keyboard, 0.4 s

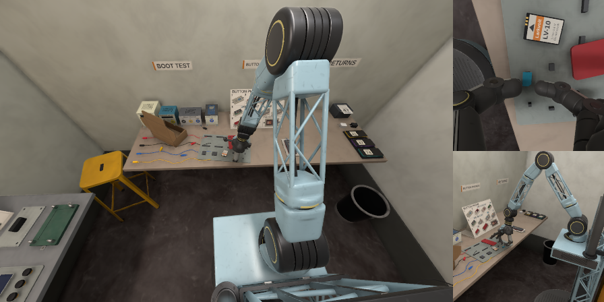R 60 802 588, -15 99 5, 21 -2 98, 15, tips 0 -21 158, 30 124 157, 0 18 161, -30 116 164. Camera 1639, 0 79 61, 100 0 0

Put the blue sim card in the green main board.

> f17
